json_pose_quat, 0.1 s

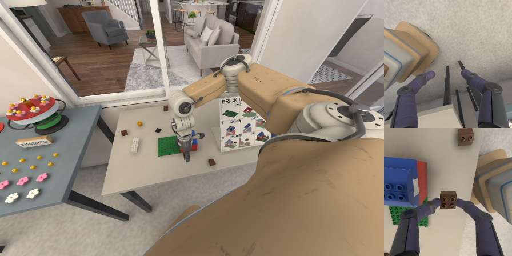R 340 -249 83, -1 0 -100, -88 48 0, 25, tips 0 -21 145, 0 20 146. L 277 342 133, 0 0 -100, 73 68 0, 51, tips 0 34 146, 0 -33 146. Base. Head -42 48. Camera 80 -52 644, 49 -45 -75, -67 -74 0
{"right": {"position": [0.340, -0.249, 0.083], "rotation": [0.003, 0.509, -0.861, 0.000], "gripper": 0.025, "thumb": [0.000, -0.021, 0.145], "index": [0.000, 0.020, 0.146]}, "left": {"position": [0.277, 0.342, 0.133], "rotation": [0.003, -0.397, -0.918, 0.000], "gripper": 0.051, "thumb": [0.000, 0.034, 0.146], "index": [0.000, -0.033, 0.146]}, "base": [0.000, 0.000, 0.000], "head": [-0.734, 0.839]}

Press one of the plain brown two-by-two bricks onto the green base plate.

{"right": {"position": [0.382, -0.208, 0.084], "rotation": [0.000, 0.502, -0.865, -0.001], "gripper": 0.010, "thumb": [0.000, 0.007, 0.131], "index": [0.000, -0.020, 0.123]}, "left": {"position": [0.277, 0.343, 0.132], "rotation": [0.002, -0.397, -0.918, 0.001], "gripper": 0.052, "thumb": [0.000, 0.034, 0.145]}}
